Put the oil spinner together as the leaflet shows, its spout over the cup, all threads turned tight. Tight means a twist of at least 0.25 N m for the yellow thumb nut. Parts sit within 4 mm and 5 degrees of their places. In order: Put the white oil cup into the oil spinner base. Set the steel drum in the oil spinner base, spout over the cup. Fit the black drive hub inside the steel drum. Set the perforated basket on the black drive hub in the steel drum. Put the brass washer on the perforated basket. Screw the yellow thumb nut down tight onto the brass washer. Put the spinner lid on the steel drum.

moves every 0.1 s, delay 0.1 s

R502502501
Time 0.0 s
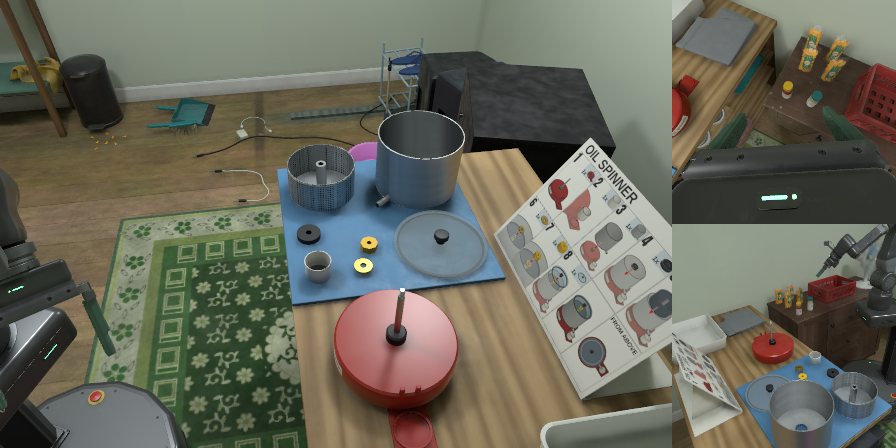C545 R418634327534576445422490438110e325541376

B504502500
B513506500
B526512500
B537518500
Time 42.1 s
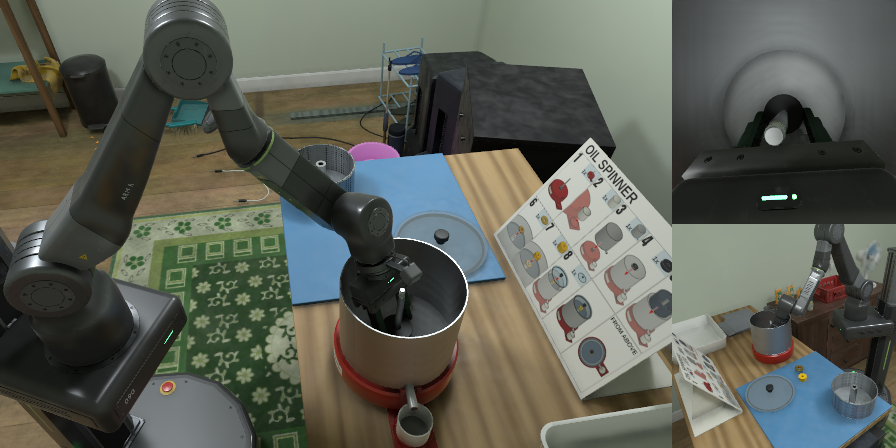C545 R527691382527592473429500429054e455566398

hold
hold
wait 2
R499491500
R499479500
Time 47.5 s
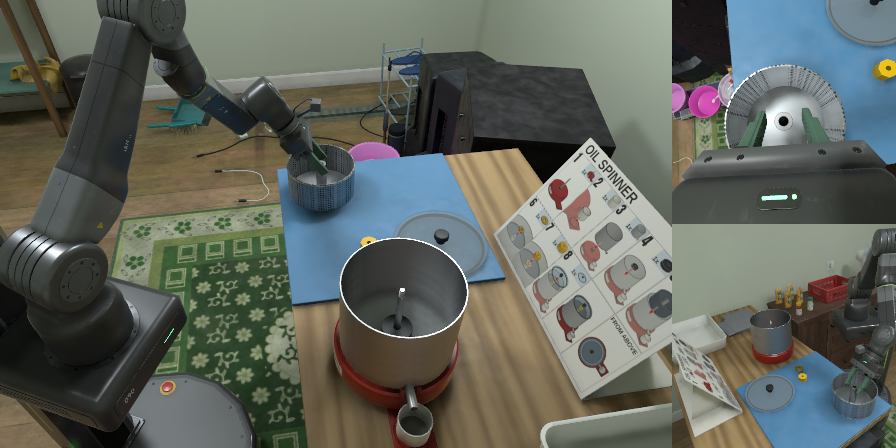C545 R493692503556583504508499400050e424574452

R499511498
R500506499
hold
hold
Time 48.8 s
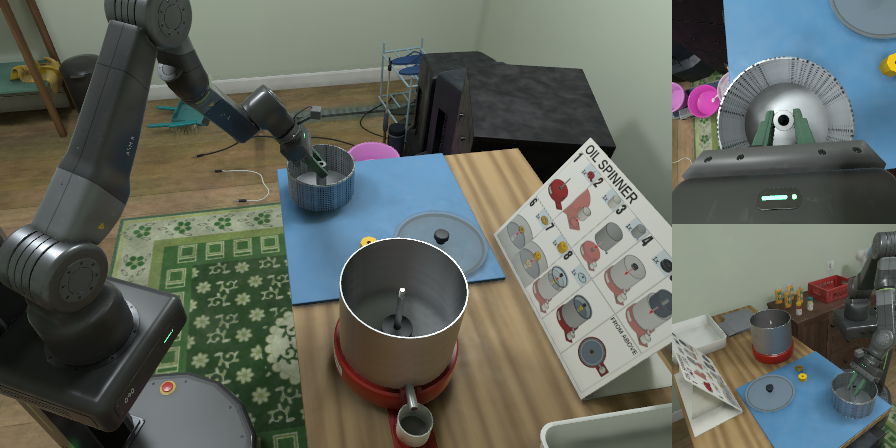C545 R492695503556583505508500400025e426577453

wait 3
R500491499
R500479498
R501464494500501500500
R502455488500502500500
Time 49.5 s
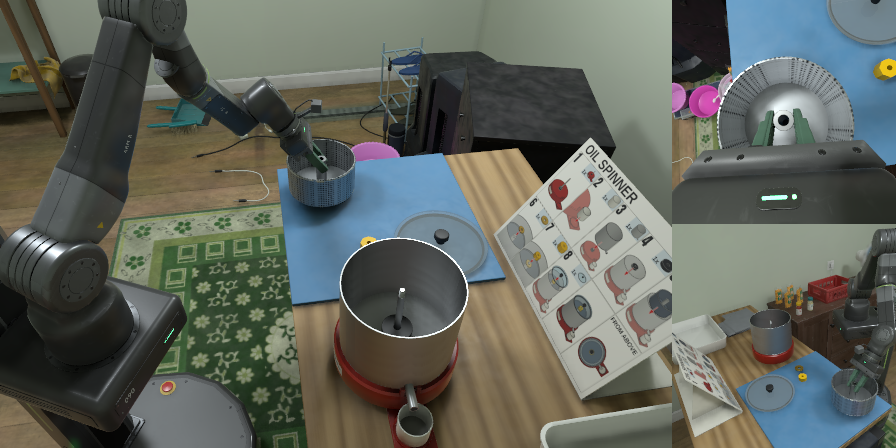C545 R493689502555583504508500400025e424574451

R506455476500505500500
R510461465500507499500
R512465459500508499500
R512466458500508500500
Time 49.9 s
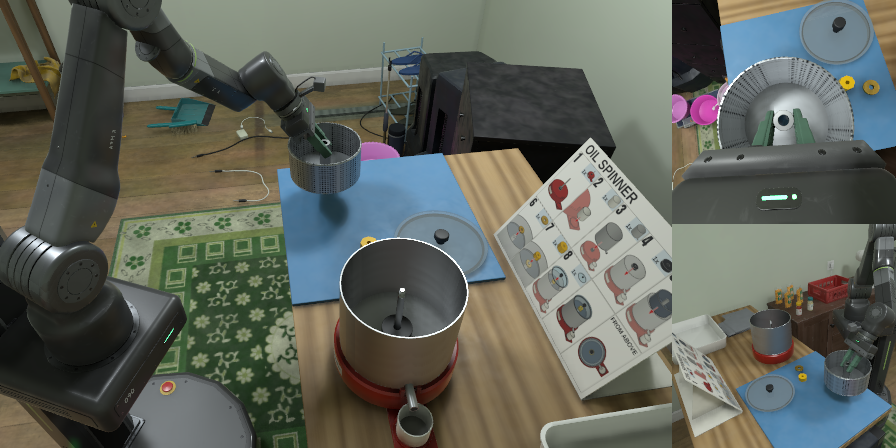C545 R496671491556583500500500400025e420563440

R512466458500508500500
R512466457500508500500
R512467457500508500500
R513467457500508499500
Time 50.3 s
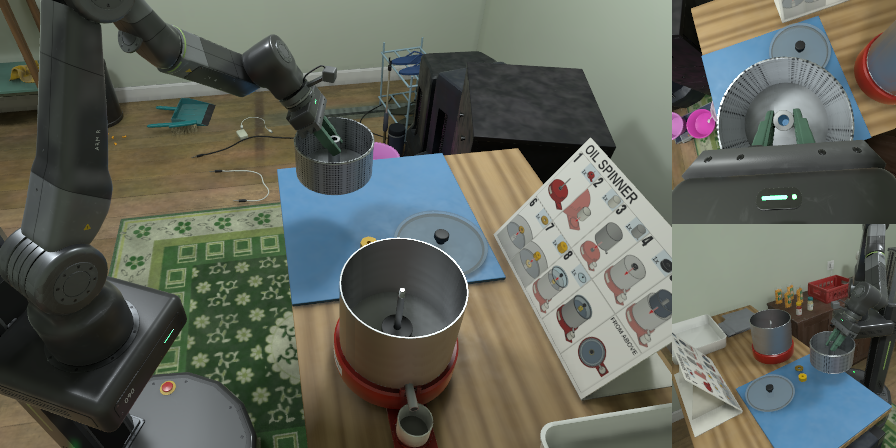C545 R502654470555583493487500401025e417553422

R513468456500508499500
R513470455500509500500
R513474453500509500500
R514477451500508499500
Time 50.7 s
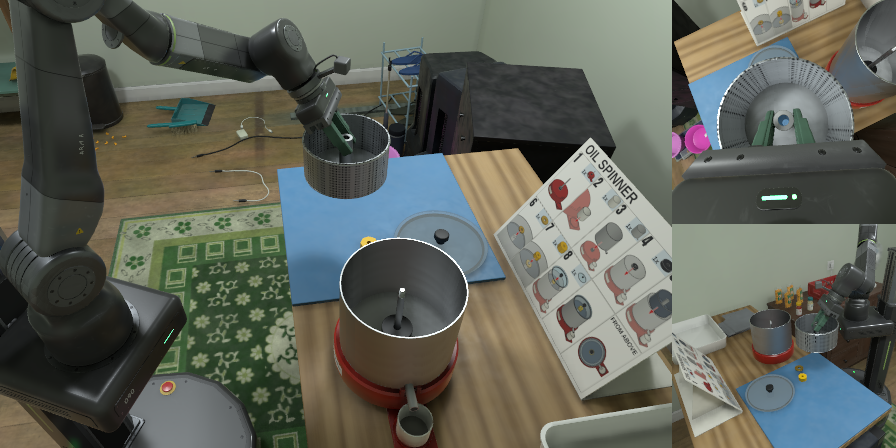C545 R508642452554583487476500403025e414549413

R514481449499508499500
R514485449499509500500
R514490448500509500500
R515494447500509499500
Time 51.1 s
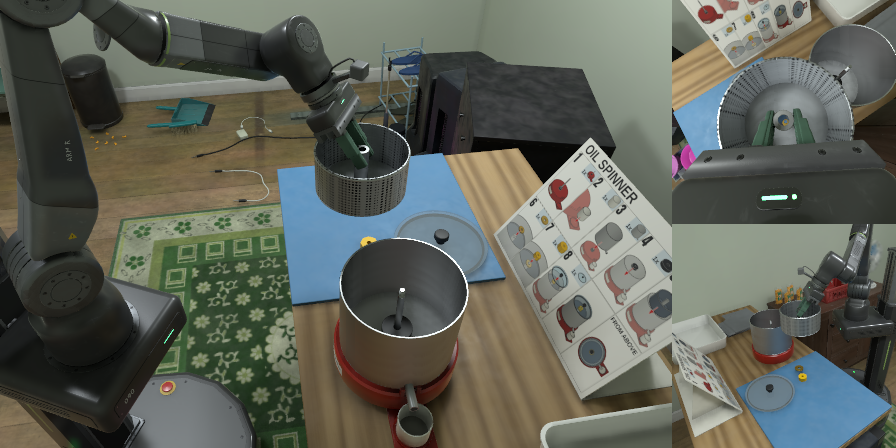C545 R514635430551583480463500407025e413546403

R515497446500508499500
R515500447500508500500
R514503447500508500500
R514504447499508500500
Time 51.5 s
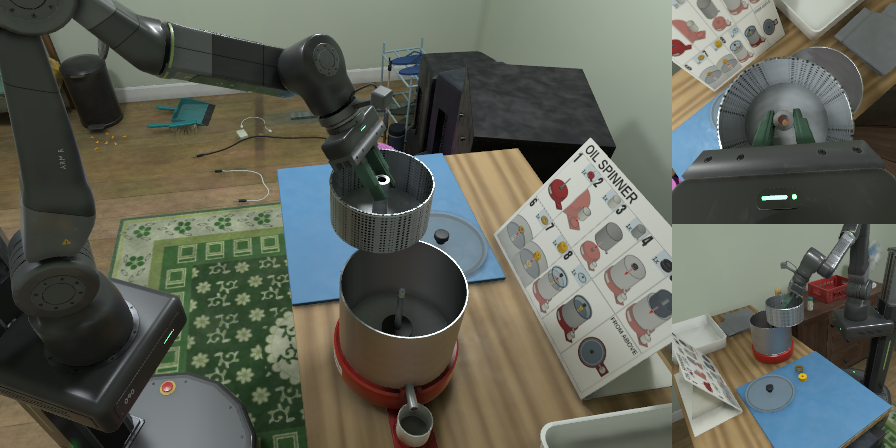C545 R521634407549583474452500412025e414545397

R514505447499508500500
R514507451500508499500
R510515462500506499500
R506523475500504500500
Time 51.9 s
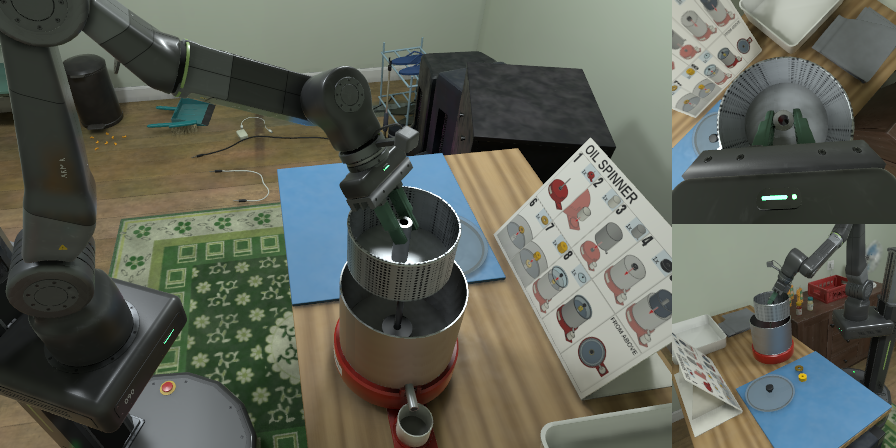C545 R528637385546583468442500418025e420546393

R503523489
R500517497
R498508500
R498502500
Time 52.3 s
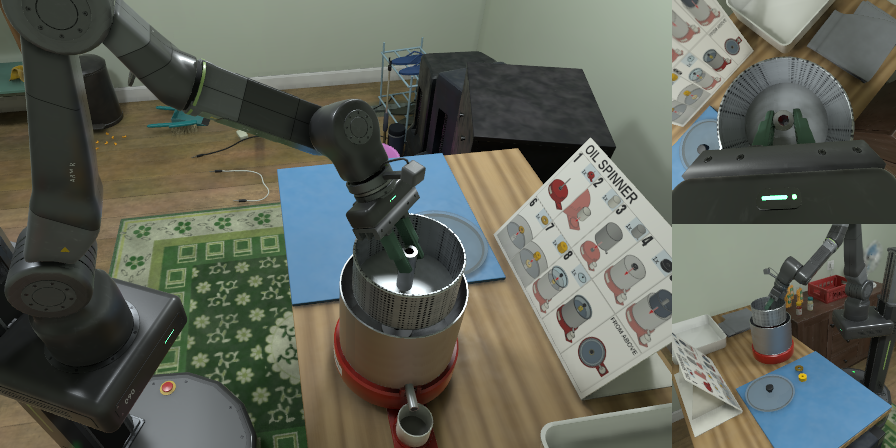C545 R529645380544583467440500420025e426548392

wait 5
R498500500
hold
R498499501
R498499500
hold
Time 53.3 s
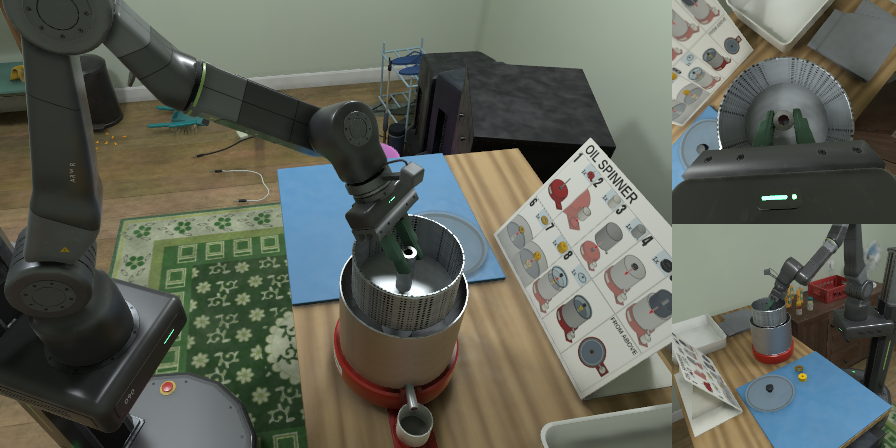C545 R529645381545583467440500420025e426548393

hold
R499502500
R499504500
R498505500
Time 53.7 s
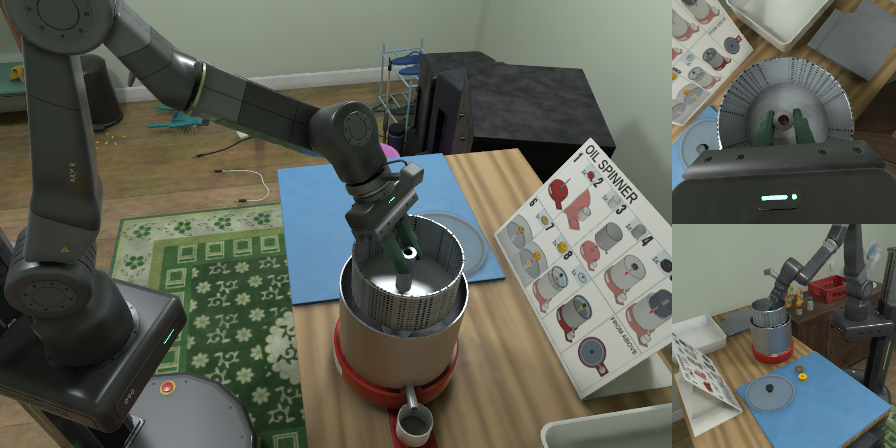C545 R529646381545583467440500420025e426548393

R498504499
R498504499
R499505500
R499505500
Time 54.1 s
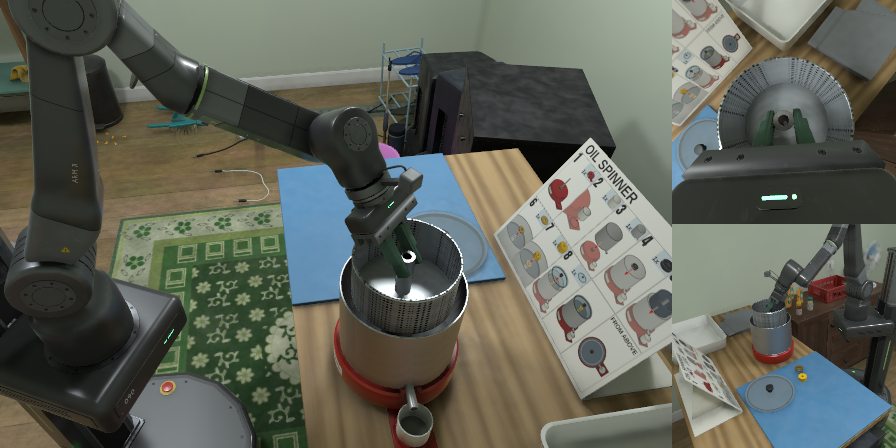C545 R529649380544583467440500420025e428549393

R499504500
R498504499
R498505500
R498505500
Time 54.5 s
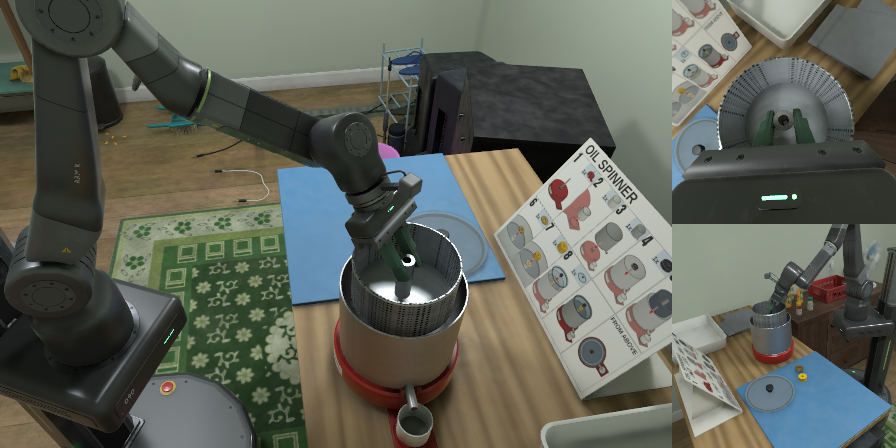C545 R529650380545583467440500420025e428549393

R499504500
R499504499
R498504499
R498503500
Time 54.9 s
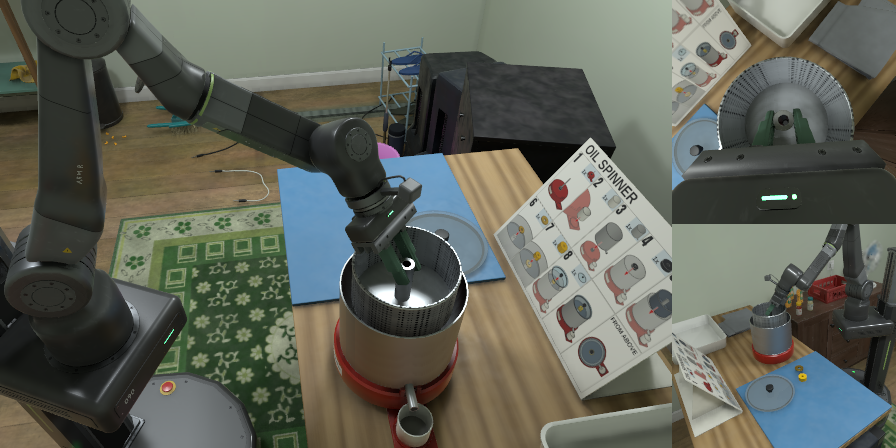C545 R529653380545583467440500420025e430550393

hold
hold
hold
R499509499
R499520499
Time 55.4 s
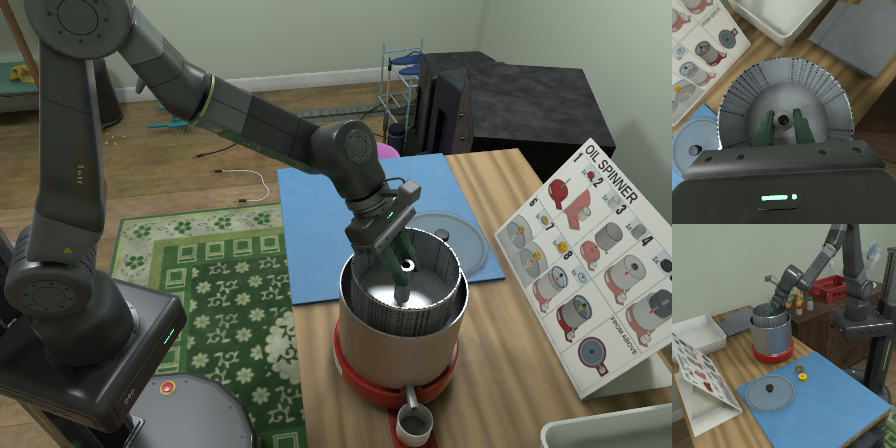C545 R529654381545583467440500420025e430550393

R499531500
R498536500
R498531500
R498523500
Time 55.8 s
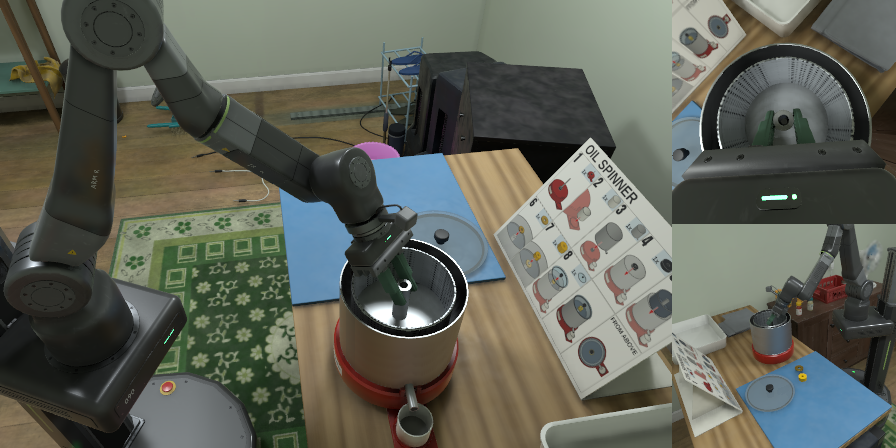C545 R529668381544583467440500420025e438554395

R498516499
R498512499
R498506499
hold
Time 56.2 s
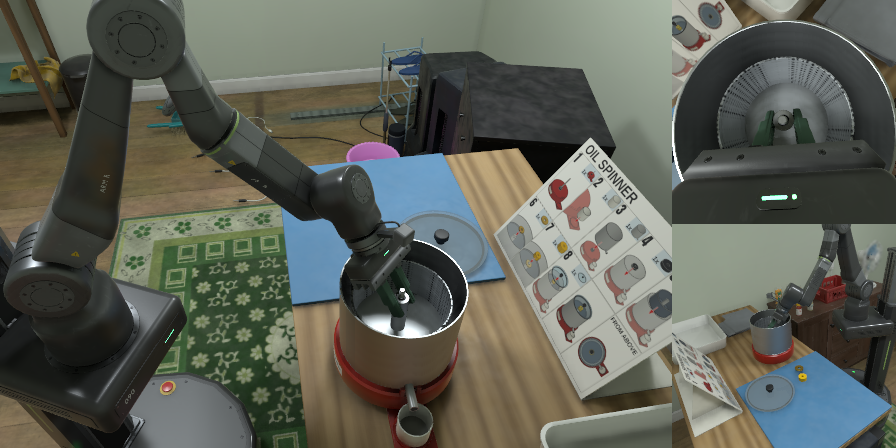C545 R529674381545583467440500420025e443557395

hold
R499501500500500500514
hold
hold
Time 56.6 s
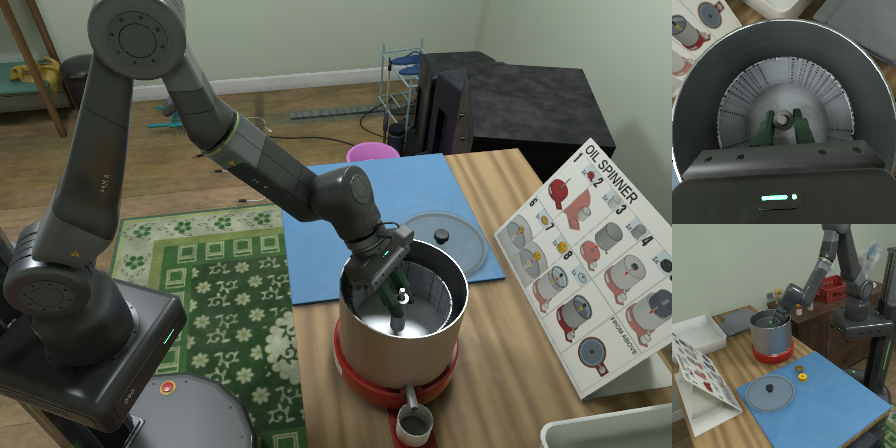C545 R529674381545583467440500420027e444557395

hold
hold
hold
R499490499
R499478499
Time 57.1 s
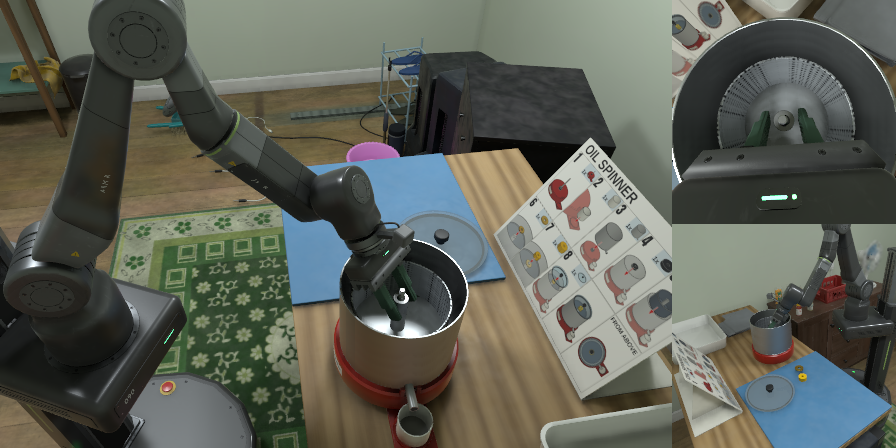C545 R529674381544583467440500420039e444557395

R498464500
R497456501500500500522
R492456505500499500500
R485464511499498499500
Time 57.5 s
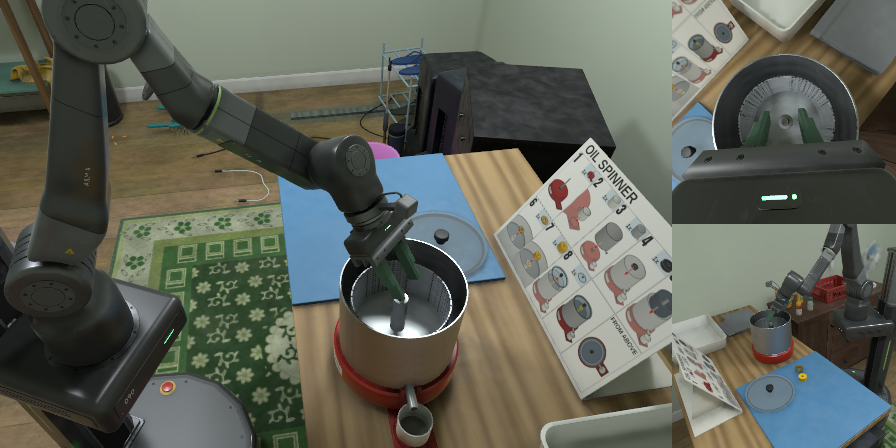C545 R528657381545583467441500420039e434552394

R476477520499497499500
R469490529499495499500
R465501535499493498500
R465508539499493498500
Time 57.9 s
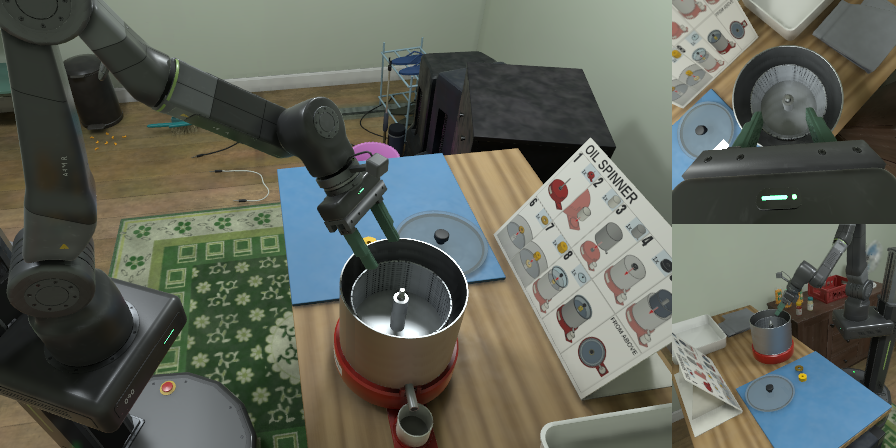C545 R517649391548582469446500416061e420546394

R472518541499492498500
R480527542499491498500
R490537540499491498500
R499543536499492498500
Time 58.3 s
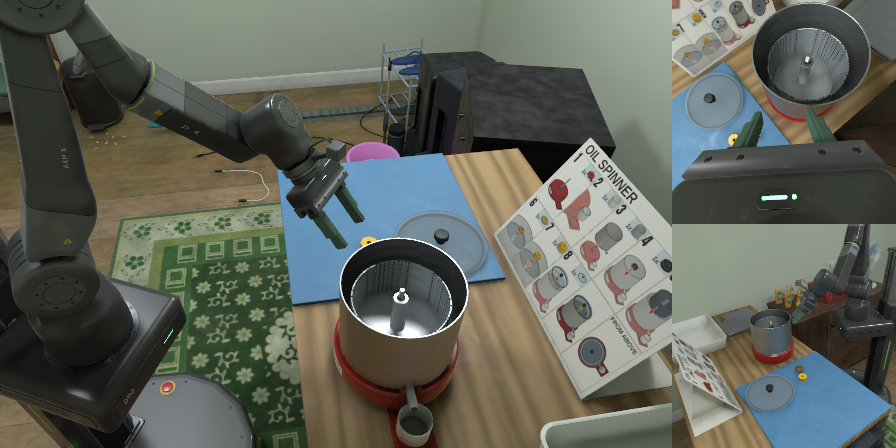C545 R506657410555579473457500410061e415546399

R507547531500493498500
R511549527500493498500
R514550525500493498500
R515549524500494499500
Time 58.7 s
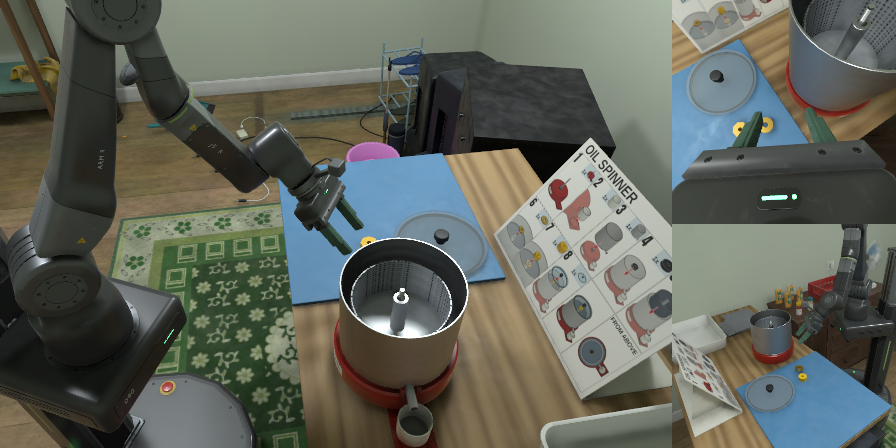C545 R509677423560577478467499406061e431554410

R513544521500494499500
R511537518501495498500
R508527512501496499500
R505518508
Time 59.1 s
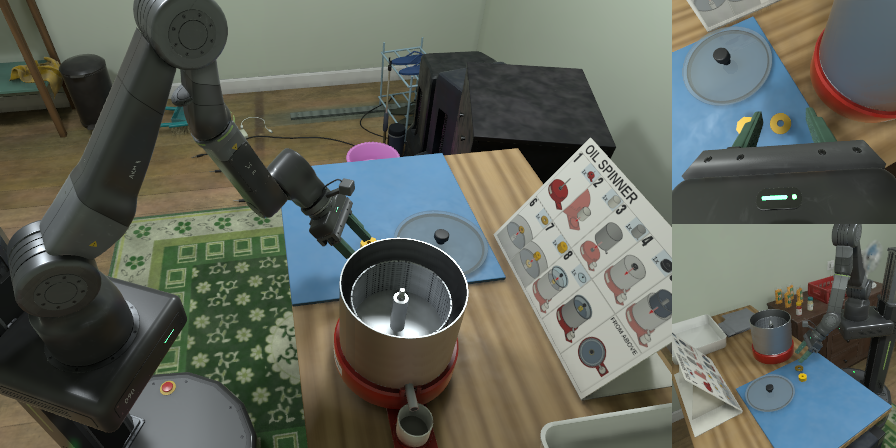C545 R515694432563575483474500403061e448567419

R502509503
hold
hold
hold
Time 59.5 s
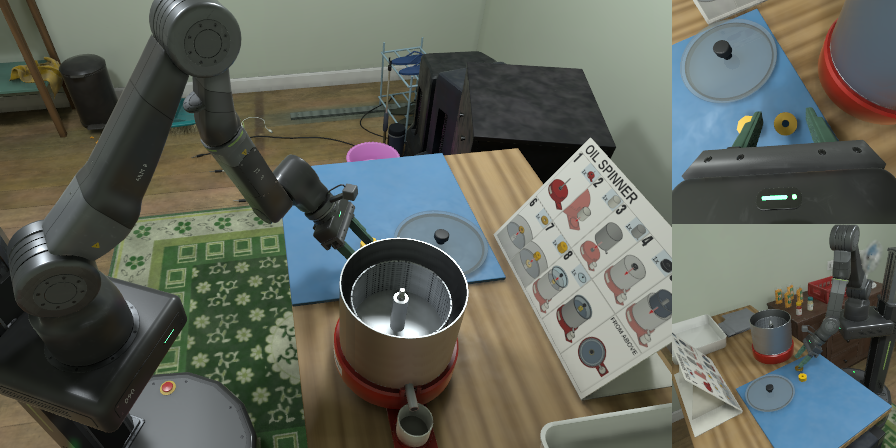C545 R516698434563576484475500403061e451571421

hold
R499508500
R499515500
R499520499
R499520499
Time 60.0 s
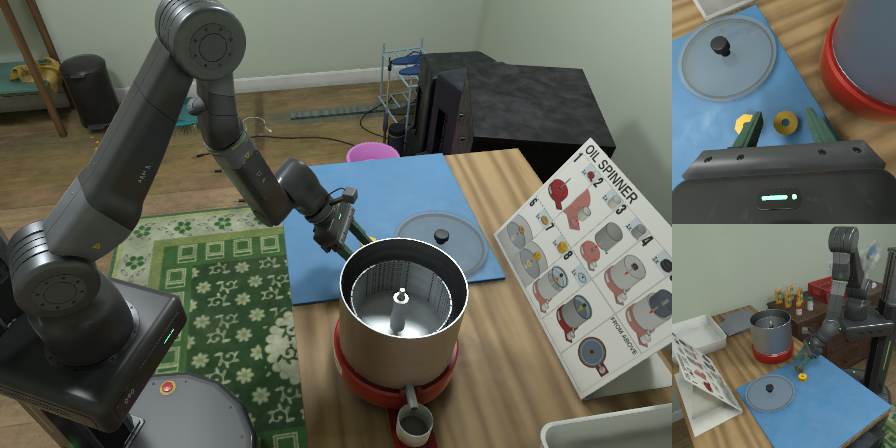C545 R516701434563576484475500403061e454573421

R499517499
R499512499
R499507499
hold
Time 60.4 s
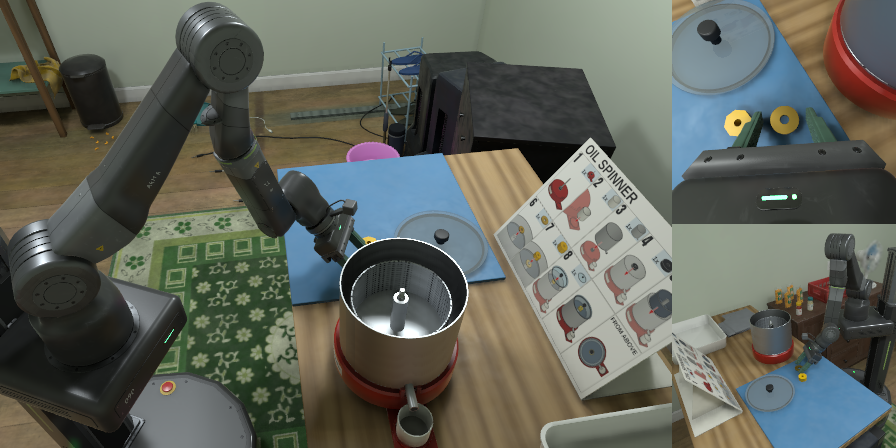C545 R516708434563576484475500403061e459578423

hold
R499500499500499499460
R499500499500499499460
R499500499500500500460
